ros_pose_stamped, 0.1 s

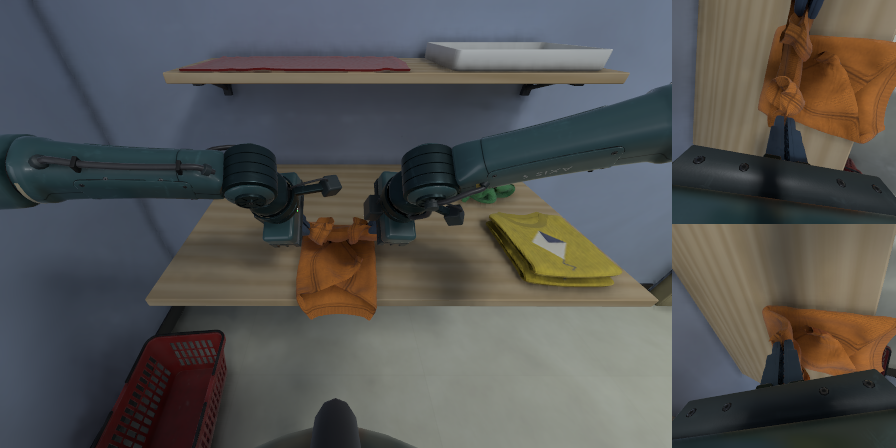R 513 -77 889, 55 17 -81, -83 0 -56, 3. L 509 63 889, 54 -19 -82, -83 1 -56, 3. Base. Head 0 38. Camera 114 0 1206, 79 0 -61, 0 -100 0
right_pose: {position: {x: 0.5134, y: -0.0768, z: 0.8893}, orientation: {x: -0.693, y: 0.654, z: -0.150, w: 0.265}}
right_gripper: {position: 0.0033}
left_pose: {position: {x: 0.5094, y: 0.0628, z: 0.8889}, orientation: {x: -0.650, y: 0.698, z: -0.267, w: 0.142}}
left_gripper: {position: 0.0027}
base: {forward: 0.0000, left: 0.0000, turn_left: 0.000}
head: {pan: -0.001, tilt: 0.663}

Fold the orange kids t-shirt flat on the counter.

right_pose: {position: {x: 0.5147, y: -0.0769, z: 0.8882}, orientation: {x: -0.693, y: 0.654, z: -0.150, w: 0.265}}
right_gripper: {position: 0.0000}
left_pose: {position: {x: 0.5105, y: 0.0628, z: 0.8880}, orientation: {x: -0.650, y: 0.698, z: -0.266, w: 0.141}}
left_gripper: {position: 0.0054}
base: {forward: -0.0065, left: 0.0000, turn_left: 0.000}
head: {pan: -0.002, tilt: 0.662}
